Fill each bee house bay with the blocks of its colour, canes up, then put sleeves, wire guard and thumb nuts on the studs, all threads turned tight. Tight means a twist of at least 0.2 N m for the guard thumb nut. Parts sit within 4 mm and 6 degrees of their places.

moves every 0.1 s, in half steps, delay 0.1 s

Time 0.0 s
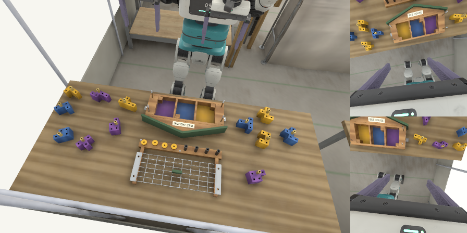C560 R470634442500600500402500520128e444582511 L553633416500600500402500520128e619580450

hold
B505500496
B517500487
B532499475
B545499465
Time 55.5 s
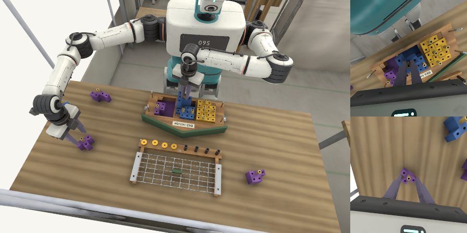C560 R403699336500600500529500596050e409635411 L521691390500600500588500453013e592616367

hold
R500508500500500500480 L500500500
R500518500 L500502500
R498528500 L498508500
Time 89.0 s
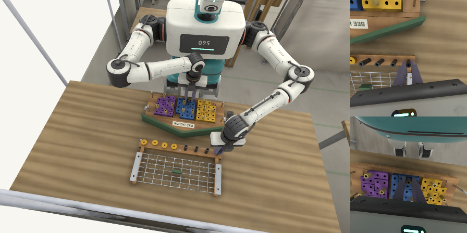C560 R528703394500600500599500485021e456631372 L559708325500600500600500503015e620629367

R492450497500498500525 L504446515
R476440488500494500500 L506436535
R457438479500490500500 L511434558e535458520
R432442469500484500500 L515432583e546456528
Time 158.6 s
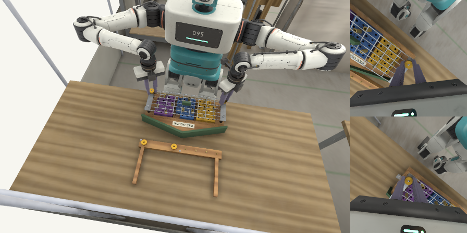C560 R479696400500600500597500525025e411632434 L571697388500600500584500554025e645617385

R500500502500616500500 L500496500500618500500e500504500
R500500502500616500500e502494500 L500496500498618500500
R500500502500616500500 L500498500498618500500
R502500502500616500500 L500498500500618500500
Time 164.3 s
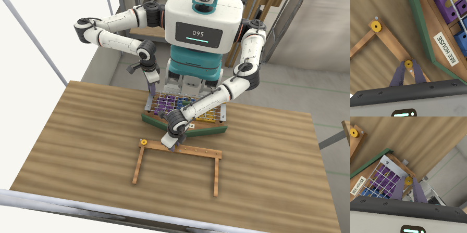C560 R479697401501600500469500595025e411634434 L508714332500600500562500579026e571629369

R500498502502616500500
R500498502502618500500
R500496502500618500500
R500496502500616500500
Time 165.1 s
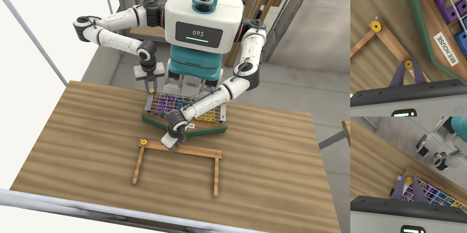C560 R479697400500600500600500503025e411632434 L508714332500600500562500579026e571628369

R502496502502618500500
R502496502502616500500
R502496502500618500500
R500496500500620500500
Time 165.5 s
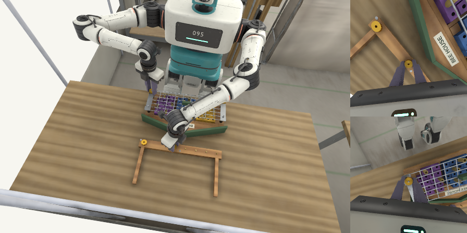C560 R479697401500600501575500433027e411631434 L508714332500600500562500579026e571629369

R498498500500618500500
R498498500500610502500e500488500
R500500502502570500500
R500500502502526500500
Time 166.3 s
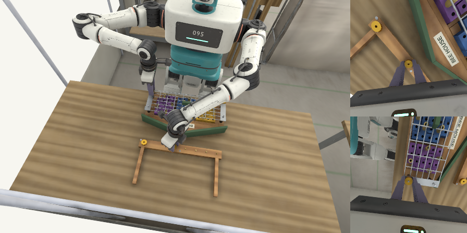C560 R479696401500600500487500401026e411629434 L508714332500600500562500579026e572628369

L511454506500480500500
L522436514500464500500
L535426520500444500500e546434501
R500498500 L546426526502426500500e554430505
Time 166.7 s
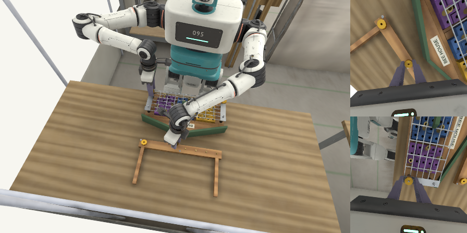C560 R479696401500600500487500401037e411629434 L511705334500600499549501587026e576622368

R500484498500498500500 L552428529502416500500e559432510
R499470496500494500500 L556434531502412498500e559438514
R498462488500482500500 L556450531502410498500e556446517
R498464477500468500509 L556470531502410500500e554454519
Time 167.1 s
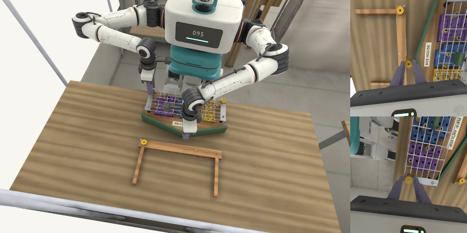C560 R479693400500600500489500401037e411628434 L522690340500600499491501600026e589607370

R498478463500448500500 L556488531502410500500e551460520
R496492451500432500500 L556496531502410500500e547464520
R493500444500422500500 L554500529502412498500e543466521
R493500440500416500500 L554500531502412498500e548478518
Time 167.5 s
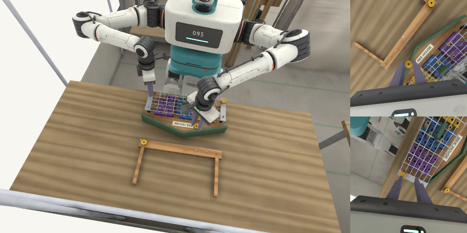C560 R478688391500600500532500405046e414627430 L535686348499600499425500566026e603596376

R495500441498414500500 L556500531500410500500e554488517
R495500441498414500500 L556500529500410500500e561500514
R493500440498414500500 L556500529502410500500e561506514
R493500440498414500500 L554500529502410500500e558506515
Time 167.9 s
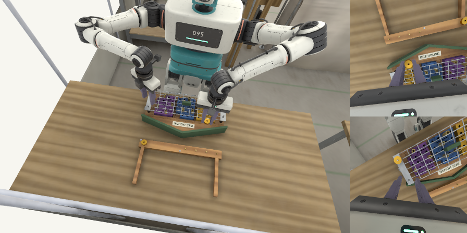C560 R477688378500600501582500443046e418628424 L547686354500600499400500505026e616595380

R493500440498414500500 L554500531500410498500e561512514
R493500440498414500500 L556498531500412498500e560512518
R496502439498414500500 L554500529500414500500e560516520
R495502441498414500500 L550502528502418500500e553514521
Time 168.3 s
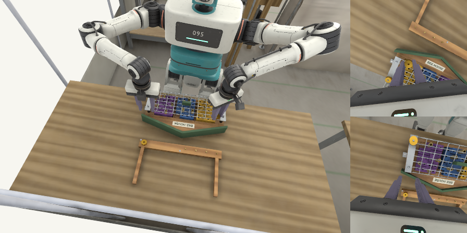C560 R475688365501600501600499504046e424629417 L559686361500600499418500442026e630598384

R493500440498414500500 L539508522502434500500e542522513
R493502440498414500500 L528516517500454500500e528526504
R493516440498414500500 L515522508500474498500
R493530440498414500500 L506520503500488500500
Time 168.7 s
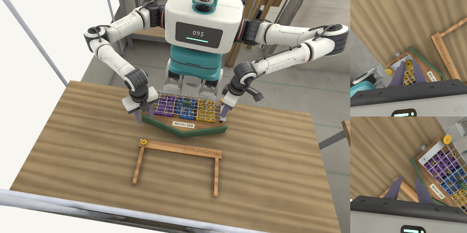C560 R474688352500600501577499564046e431630411 L567688365500600499451500413026e637602385

R493552442498418500500 L502514502
R496568447498424500500
R497570459498438500500
R497564471498456500500
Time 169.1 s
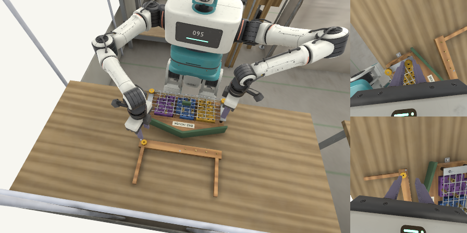C560 R473700340500600501529499596046e438637405 L567691366500600499453500412026e637602385

R499548484498476502500
R499528492
R500512498498498500500
hold
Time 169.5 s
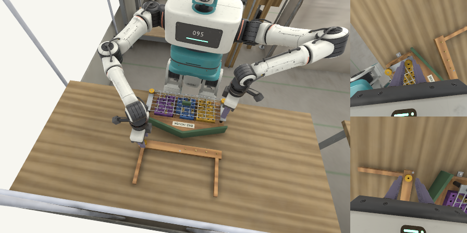C560 R473709337500600501514499599046e440640404 L567691366500600500453500412026e637602385

hold
hold
R498504500500502500497 L500504498
R496510499 L498508498
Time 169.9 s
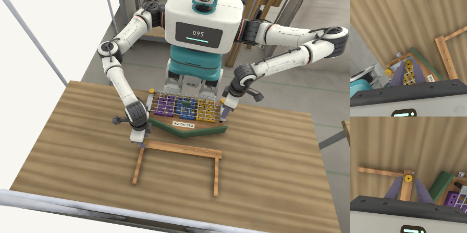C560 R473710337500600500514500599046e440640405 L567691365500600500453500412026e637603385

R496518499 L498510498
R498520500 L500512500
R500516502 L500514500
R502512500498500500460 L500514500
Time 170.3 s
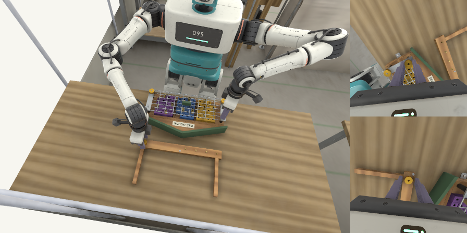C560 R472714337500600500514500599043e440642405 L567694365500600500453500412026e636604384

R500506500498500500460 L500510500
R500504500500500500474 L500506500
hold
hold
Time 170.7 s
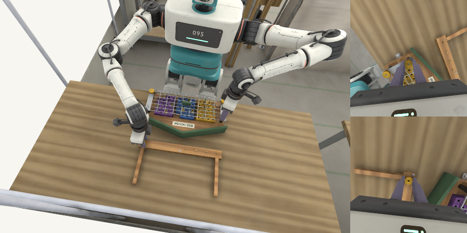C560 R472714337500600500514500599026e439642405 L567695365500600500453500412026e636604384

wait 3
R500492500500498500500 L500502500500546498500
R499480504500494500500 L500502500500592498500e503510496
R500456514500482500500 L502502500500608500500
R502438527500466500500 L502502500500610500500
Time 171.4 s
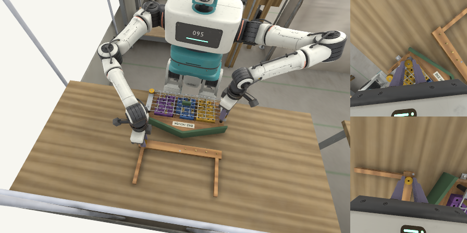C560 R472712338500600500512500599026e439641405 L567695365501600500427500432026e636605383

R505430541500444500500 L502502500500610500500e505514497
R506428554502428500500 L502502500500610500500
R504428561502420500500 L502502498500610500500
R506434564502414500500 L502502498500610500500e502510498
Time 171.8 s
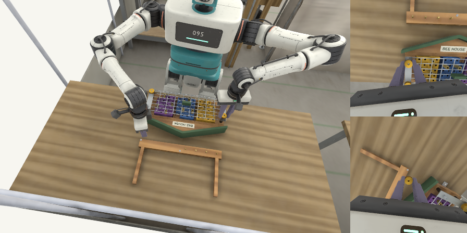C560 R473698346500600499474501596026e432635410 L567695366500600499400500507026e638609383

R506450566502412500500 L502502498500610500500
R506468566502412500500 L502502498500608500500
R506486566502412500500 L500502498500608500500e501514496
R506496566502414500500 L500502498498610500500
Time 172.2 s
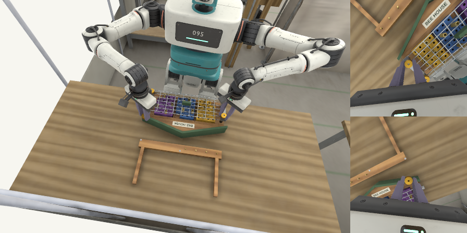C560 R474686362500600499416501554026e423630418 L568695365499600500445500584026e639612382

R504500563502416500500 L500502498498610500500e500508498
R505502558502422500500 L500502498500610500500
R505508547502438500500e482500521 L500502498500610500500
R503516533502456500500 L500502498498610500500
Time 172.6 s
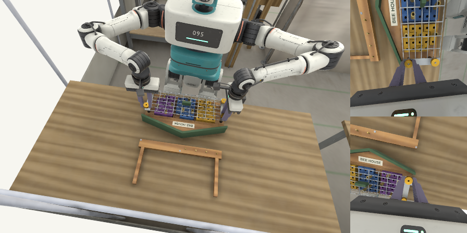C560 R475686374500600499400500502026e419631423 L568695365499600500514500599026e640614382

R501520516502476500500 L500502498498608500500e498506498
R501522506502490500500 L500502498500608500500
R502514502 L500502498500610500500
L500502498500610500500e498506498
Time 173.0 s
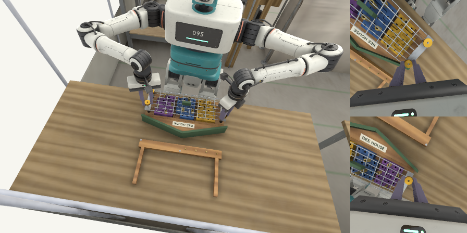C560 R476690378500600500402500480026e417633425 L568695365500600501582500557026e640616381

L500502500498610500500
L500502500498610500500
L500502500500610500500e498504498
L500502500500608500510
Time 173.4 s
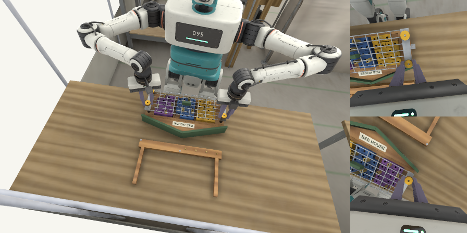C560 R476691379500600500402500480026e417633425 L567695365500600500595500468026e640618381

L500502500500608500509
L500502500500602500500
L500502500500564500500e498498500
L500500500500524500500
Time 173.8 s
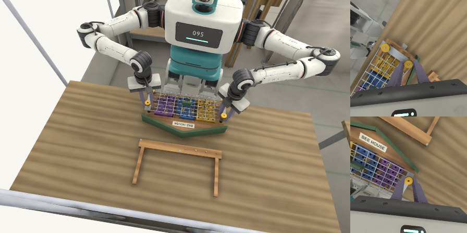C560 R476691378500600500402500480026e417633425 L567696365500600500548500412036e640619381

L498500500
hold
L500500500
hold
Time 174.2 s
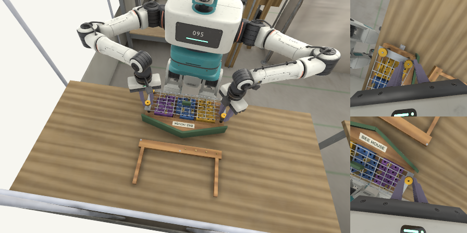C560 R476691378500600500402500480026e417633425 L567696365500600500544500410035e640619380

hold
R498504500 L500500500500452500500
R498508500 L500500500500402500500
R498512500 L500500500500384500500e500492502
R500514500 L502500500500384500500
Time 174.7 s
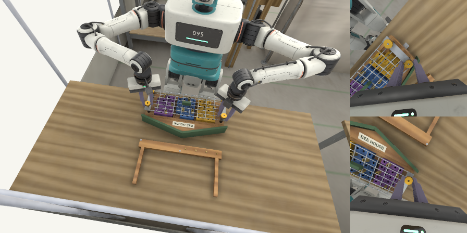C560 R475692378500600500402500480026e417634425 L567696365500600500585500448035e640618381

R500514500 L502500500500386500500
R500512500 L500500500500386500500e498490502
R500508500 L500500500500384500500
R500506500 L500500500500384500500
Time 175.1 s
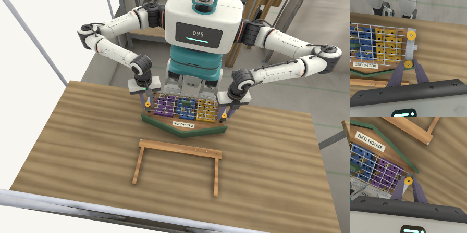C560 R475695378500600500402500480026e417635425 L567696365500600500598500521035e640617381

L500502502500384500500e496488501
L500500500500384500500
L500500500500384500500
L500500500500384500500e496488501
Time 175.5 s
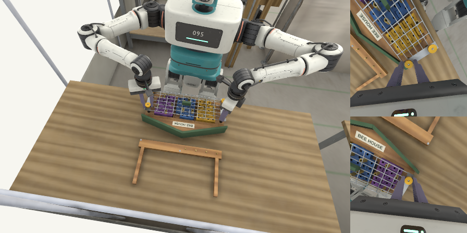C560 R476695378500600500402500480026e417635425 L567696365500600500537500593035e640615382

L500500500500386498500
L500500500500386500500
L500500500500384500500e499486504
L500500500500384500500
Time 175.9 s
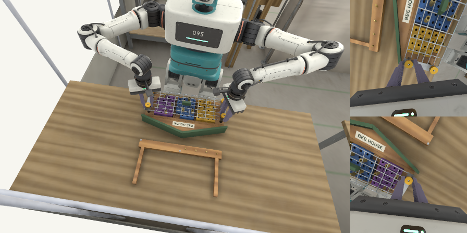C560 R476695378500600500402500480026e417635425 L568696365500600500453500588035e639612382

L498500500500384500500
L500500500500384500500e495486503
L500498500500384500500
L498498500500384500500e495484503
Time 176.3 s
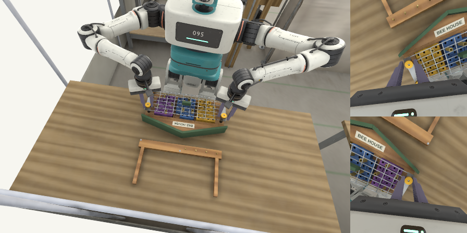C560 R476695378500600500402500480026e417635425 L567696365501600500402501521035e638609383

L500500500500386500500
L500500500500386502500e497484506
L500502500500384502500
L500500500500384500465
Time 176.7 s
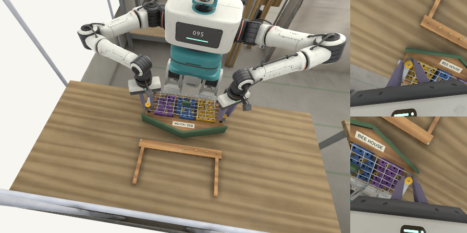C560 R476695378500600500402500480026e417635425 L568696365500600500421500439035e637606383

L498500500500384500500e491482503
L498500500500392500500
L500500500500434500500
L500500500500476500500
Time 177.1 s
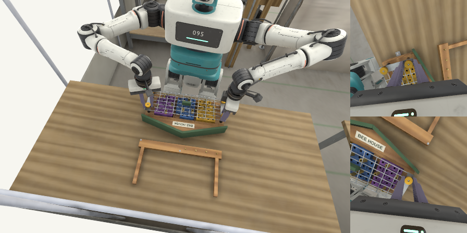C560 R476695378500600500402500480026e417635425 L567696365500600500480500402026e635603384

hold
hold
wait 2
R500502500500548500500 L500500500500548500500
R500502500500598500500 L500500500500596500500e506512499
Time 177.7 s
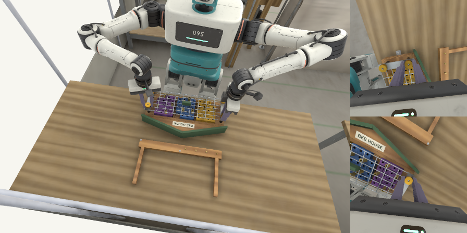C560 R476695378500600500401500484026e417635425 L567696365500600500478500402026e636604384

R500502500500616500500 L500500500500614500500
R500502500500616500500 L500500498500616500500
R500502500500618500500e500494500 L500500498500616500500e507514497
R500502500500618500500 L500500498500616500500
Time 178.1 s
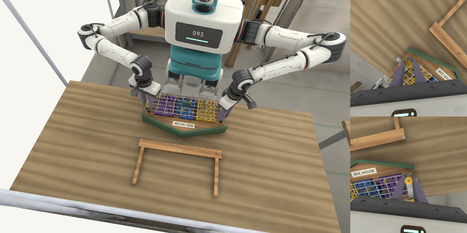C560 R476695378500600500423500564026e417635425 L567696365500600500412500452026e637608383

R500502500500616500500 L500500498500616500500e505512497
R498502500500616500500 L500500498500616500500
R498502500500616500500 L500500498500616500500
R498502500500618500500 L500500498500616500500e502510498
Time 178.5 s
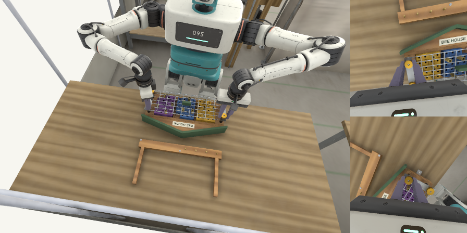C560 R476695378500600500500500600026e417634425 L567696365500600500407500537026e638611382

R498502500500618500500 L500500498500616500500
R498502500500616500500e500490502 L500500500500614500500
R498502500500616500500 L500500500500614500500e502508498
R498502500500618500500 L500500500500616500500
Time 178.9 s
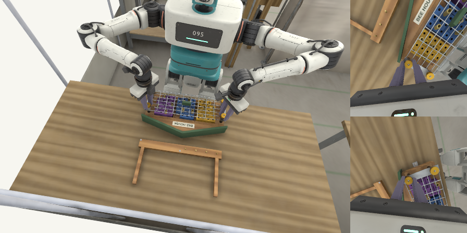C560 R476695378500600499577500564026e417632425 L567696365500600500467500595026e639613382

R498502500500618500500 L500500500500616500500e504504499
R498502500500616500500 L500500500500616500500
R498502500500616500500 L500500500500616500500
R498502500500618500500 L500500500500616500500e504510499
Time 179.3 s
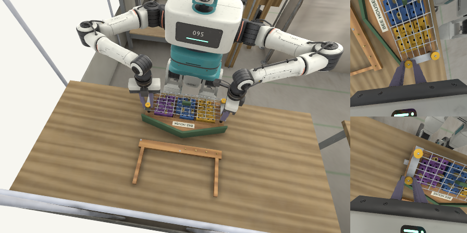C560 R476695378500600499598500482026e417632425 L567696365500600500551500586026e640616381

R498502500500618500500 L500500500500616500500
R498502500500616500500 L500500500500616500500e504504501
R498502500500616500500 L500500500500616500500
R498502500500616500510 L500500500500616500500
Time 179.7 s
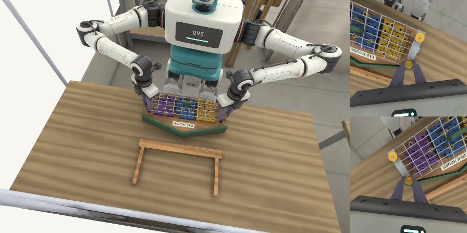C560 R475695378500600500549500413026e417631425 L567696365500600500599500516026e640617381

R498502500500618500509 L500500500500616500500e500510498
R498502500500610500500 L500500500500616500510
R498502500500568500500 L500500500500616500509e502506500
R502500500500524500500 L500500500500606500500
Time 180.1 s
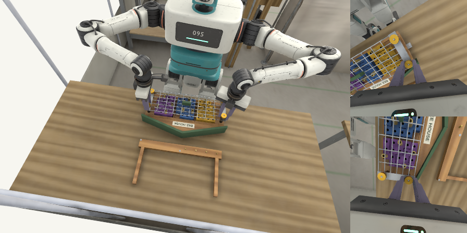C560 R475696378500600500470500405036e417631425 L567696365500600500576500435026e640619381

L500500500500566500500
L500500500500524500500
hold
hold
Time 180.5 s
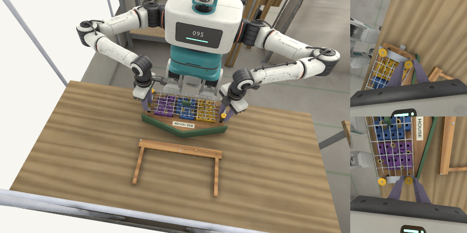C560 R475695378500600500466500406035e417631425 L567696365500600500544500410035e640620381

hold
hold
R500500500500452500500 L500500500500452500500e498494500
R500502500500402500500 L500500500500404500500
R500502500500384500500 L500500500500386500500e500490502
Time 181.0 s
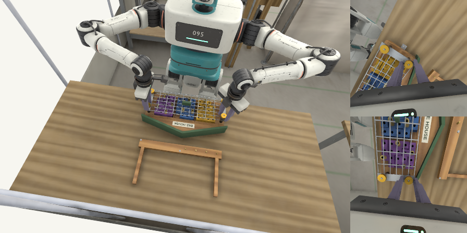C560 R475695378500600500501500400035e417632425 L567696365500600500572500431035e640619380

R500502500500384498500 L500502500500384500500
R500500500500384498500e498500502 L500500498500384500500e500492502
R500500500500382500500 L500500500500384500500
R500500498498382500500 L500500500500384500500e498488502
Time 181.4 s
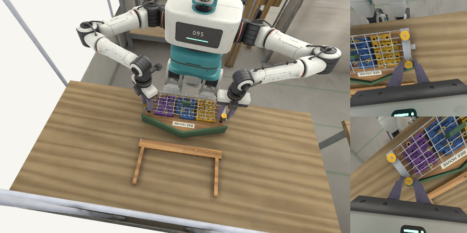C560 R475696378500600500578500437035e417632425 L567696365500600500599500511035e640618381

R500502500500384500500 L500500500500386500500
R500500500500384500500 L500498500500386500500
R500500500500382500500 L500500500500384500500e499486504
R500500500500382500500 L500500500500384500500
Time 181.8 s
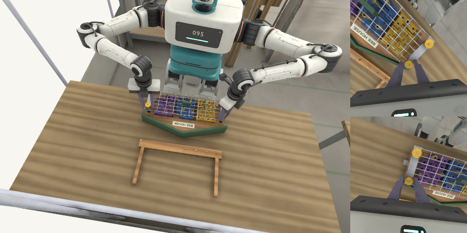C560 R475696378500600500600500509035e417633425 L567696365500600500565500576035e640616381

R500500500500384500500e500496500 L500500500500384500500
R500500500500384500500 L500500500500384500500
R500500500500382500500 L500500500500384500500e496488501
R500500500500382500500 L500500500500384500500
